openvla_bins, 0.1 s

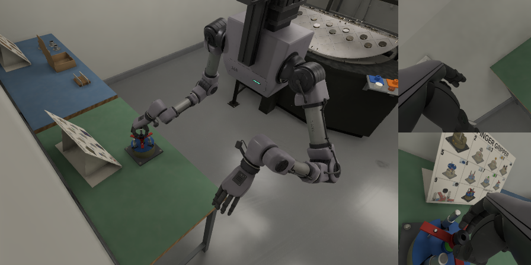R -331 16 1412, -7 68 73, -99 2 -12, 29, tips 14 25 124, 22 69 126, 5 68 125, -11 40 64, -27 38 57. L 103 223 878, -5 69 73, 74 -46 49, 96, tips 15 12 123, 26 -105 124, 5 -106 125, -16 -106 122, -40 -102 103. Base. Camera 1193, 5 -69 -72

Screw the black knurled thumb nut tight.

128 128 128 130 99 98 77 128 128 128 128 128 128 128 128 128 128 128 128 128 128 128 128 128 128 128 128 128 255 128 128 128 128 128 128 128 128 128 128 128 128 128 128 128 128 128 128
